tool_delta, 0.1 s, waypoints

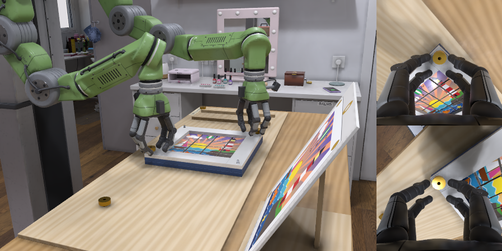R -101 338 930, 0 100 0, 82 0 57, 33, tips 18 -25 147, 18 24 147, -18 22 146, -18 -22 146. L 187 339 1074, 0 100 0, 37 1 -93, 32, tips 18 24 147, 18 -24 147, -18 -22 146, -18 22 146. Base. Camera 400, -1 29 96, 100 3 0

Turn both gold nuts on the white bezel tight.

R500506500500499467499t500500500i500500500m500501500r500499500 L501505500500500467499t500501500i500499500m500499500r500501500 B500500500
